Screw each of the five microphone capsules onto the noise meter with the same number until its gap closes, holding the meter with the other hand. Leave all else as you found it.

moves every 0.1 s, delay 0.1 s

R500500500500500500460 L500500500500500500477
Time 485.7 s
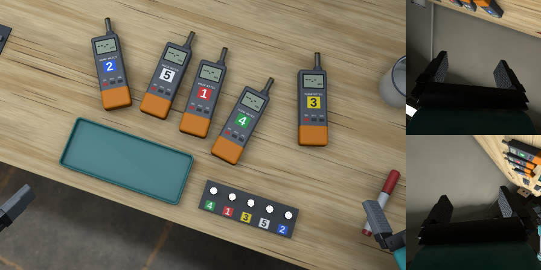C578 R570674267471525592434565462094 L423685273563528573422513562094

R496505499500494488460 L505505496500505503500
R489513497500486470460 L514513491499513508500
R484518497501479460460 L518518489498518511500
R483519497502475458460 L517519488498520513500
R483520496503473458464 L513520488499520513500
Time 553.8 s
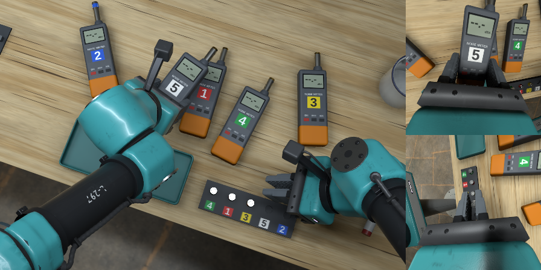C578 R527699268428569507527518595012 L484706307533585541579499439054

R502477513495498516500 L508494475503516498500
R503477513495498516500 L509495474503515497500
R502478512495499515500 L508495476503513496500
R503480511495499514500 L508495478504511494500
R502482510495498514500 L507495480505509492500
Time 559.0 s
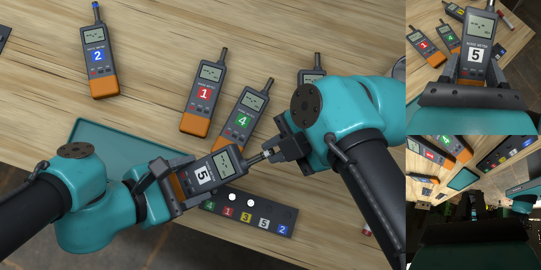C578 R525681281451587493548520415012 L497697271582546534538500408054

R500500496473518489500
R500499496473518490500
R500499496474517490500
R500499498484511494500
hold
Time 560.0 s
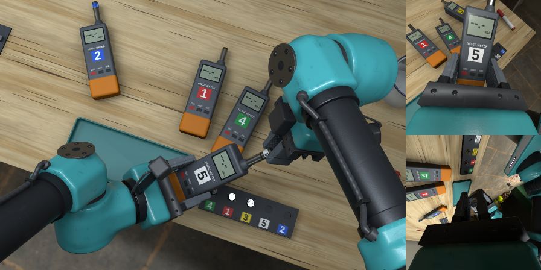C578 R526681279463584461513463408021 L497697271582547534538500407054

hold
R500500500502498502500
R499500502516489510500
R498501504531480518500
R498499504537475521500
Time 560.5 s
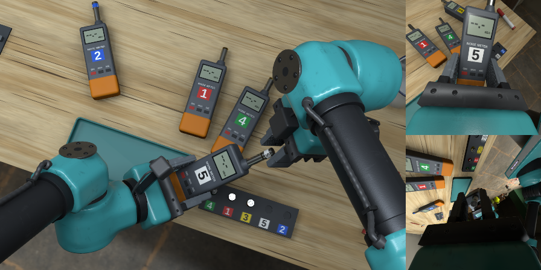C578 R525681279458585470526479406027 L497697271582547533538500407054

R497499503536475520500
R498499503533476518500
R498499502532475518500
R497498502531475517500
R497497501530475516500
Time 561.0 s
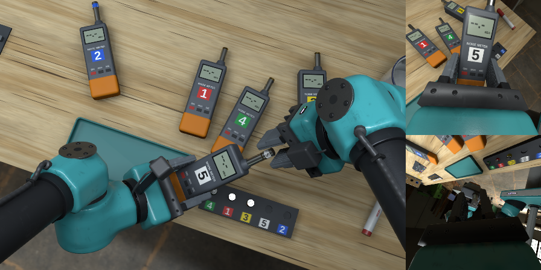C578 R524681281437577495558543431027 L497697271582547533538500407054

R497497500530474516500
R498498500531473516500
R498498500532473515500
R498498499532472514500
R499498498533470514500
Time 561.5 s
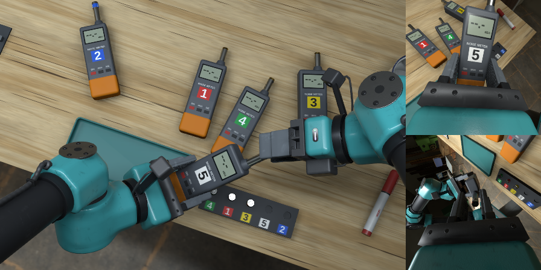C578 R522679281417556499556583500027 L497697271582547533538500407054

R499498498536469514500
R499499497539468514500
R499499497540467513500
R500500497542467512500
R500500497542468512500
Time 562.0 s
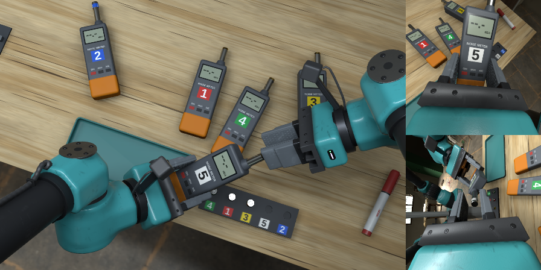C578 R522678280411540477505558581027 L497697271582547533538500407054

R500501498544469512500
R500502498545470511500
R501501499545471511500
R501501500545472512500
R500501500545474512500
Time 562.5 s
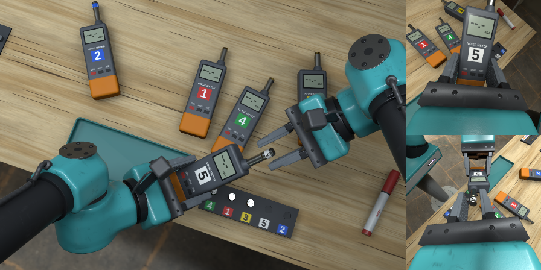C578 R522679279419546464450477583027 L497697271582547533538500407054

R500501500546475513500
R501501501533482509500
R501501501514492504500
hold
R500500500500500500500
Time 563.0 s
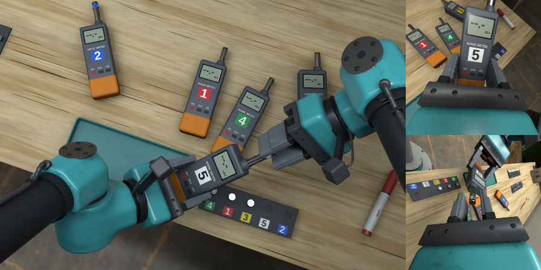C578 R522679279422553467438432539027 L497697271582547533538500407054

hold
R500501500
R500502500500500500481
hold
hold
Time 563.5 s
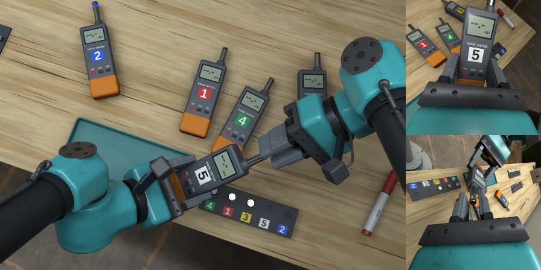C578 R522680279422553467438432539022 L497697271582547533538500407054

hold
hold
R500500500489508496500
R500500500472519489500
R500500500462526484500
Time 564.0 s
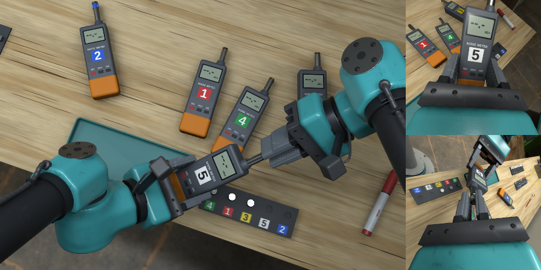C578 R522680279421553467439440552012 L497697271582547533538500407054

R500500500458528483500
R500500500459528483500
R500500500458528483500
R500500500459528483500
R500500500459528483500
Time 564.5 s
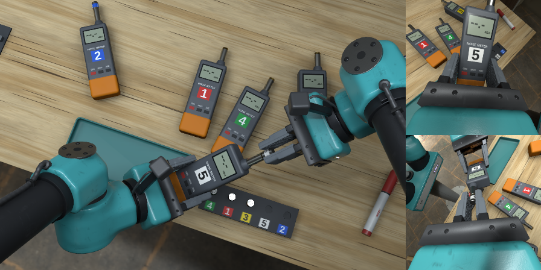C578 R522680279422553467473518594012 L497697271582547533538500407054

R500500500459528483500
R500500500459528483500
R500500500459529483500
R500500500458529483500
R500500501458528483500
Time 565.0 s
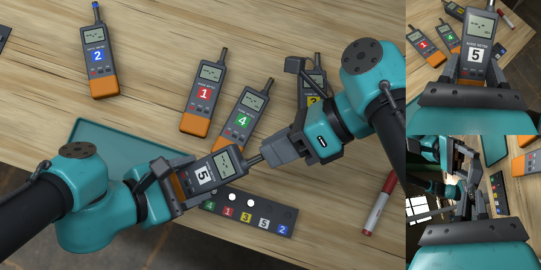C578 R522680279422553467532579552012 L497697271582547533538500407054

R500500501458528483500
R500500500459529483500
R500500500459529483500
R500500500459528483500
R500500500459528483500
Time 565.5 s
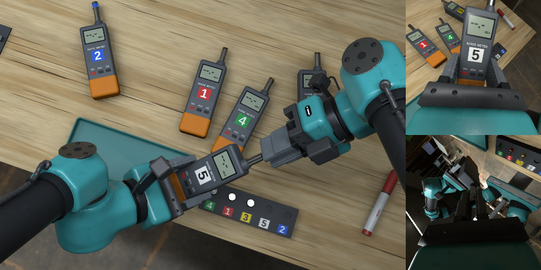C578 R522680279421552467562569462012 L497697271582547534538500408054

R500500500458529483500
R500500500459528483500
R500500501459528483500
R500500500459528483500
R500501500458529483500
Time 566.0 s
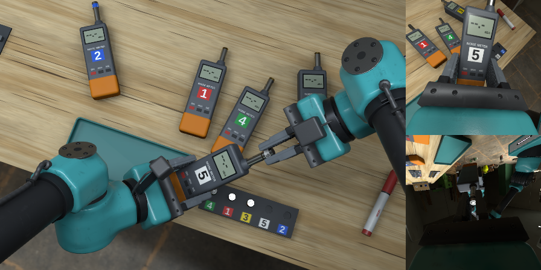C578 R522680279422553467536495407012 L497697271582547534538500408054

R500500500458529483500
R500500500459528483500
R500500500458528483500
R500500500458529483500
R500500501459528483500
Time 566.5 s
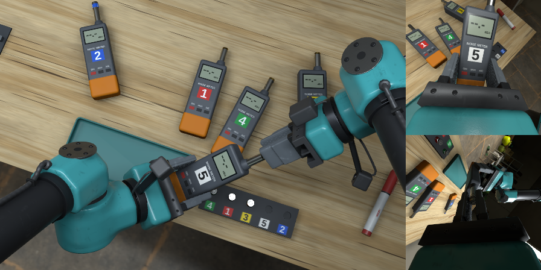C578 R522680279422553467483430430012 L497697271582547533538500407054

R500500500458529482500
R500500500464525485500
R500500500480514492500
hold
hold
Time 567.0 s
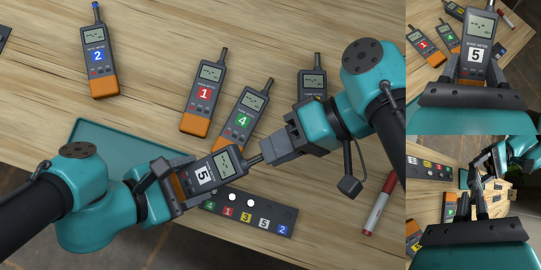C578 R522680279421552467444417500012 L497697271582547533538500407054

R500500500500500499510
R500500500500500499507
hold
hold
hold
R500500500513492505500
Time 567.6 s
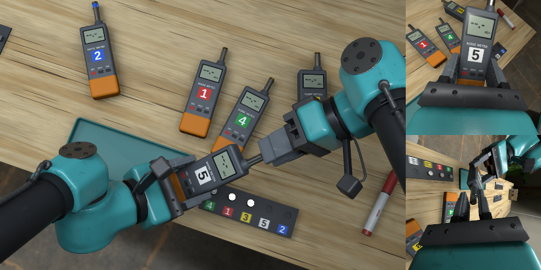C578 R522680279422553467444417500019 L497697271582547533538500407054

R500500500530480512500
R500500500539474516500
R500500500541472517500
R500500500541472517500
R500500500541472517500
